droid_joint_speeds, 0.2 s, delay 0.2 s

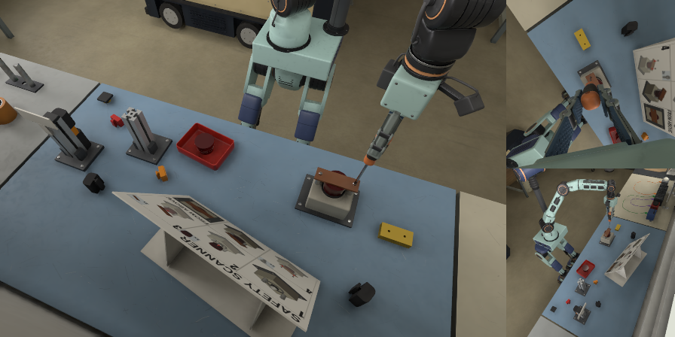R joints -56 35 -36 66 20 85 127, 492 331 1100, 0 1 -100, 97 -23 -1, 32. Torso joints 323. Base. Camera 922 234 1573, -49 -20 -84, -37 93 0

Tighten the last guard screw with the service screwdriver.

[0.10, -0.06, 0.21, 0.00, -0.13, -0.01, -1.92, 1.00, -0.006, 0.000, 0.000, 0.00]
